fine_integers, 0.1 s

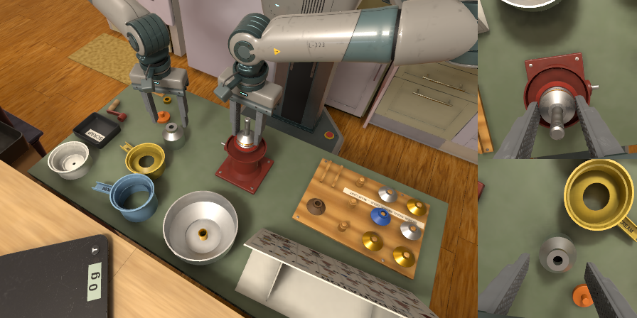R 562 -172 92, 0 0 -100, 35 -94 0, 76. L 541 60 147, 0 0 -100, 0 -100 0, 50. Base. Camera 970 275 716, -51 -28 -82, -50 87 2
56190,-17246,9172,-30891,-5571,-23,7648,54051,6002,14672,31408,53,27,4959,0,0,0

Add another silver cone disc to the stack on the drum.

56214,-17238,9155,-30888,-5569,-17,7648,54055,5993,14589,31400,59,8,6259,-1,8,-2
